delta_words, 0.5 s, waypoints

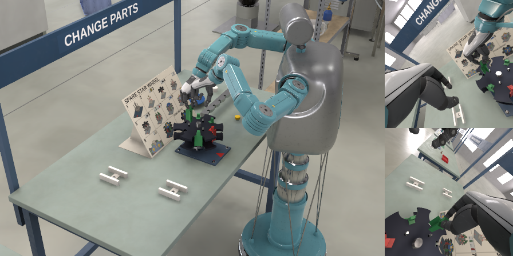R -1 1102 1904, 1 100 -1, -84 1 -55, 0, tips 15 36 124, 16 55 125, 7 45 63. L 45 1002 1753, 0 100 0, 96 0 -27, 14, tips 15 -27 124, 15 -67 125, 7 -44 74. Base. Camera 1348, 1 54 84, 100 -1 0

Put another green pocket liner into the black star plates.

R left 23 down 29 near 17 cw 4 open 1t503526488i505472486m500500500 L right 0 tipaway 0t500500500i500500500m500500500 B500501500
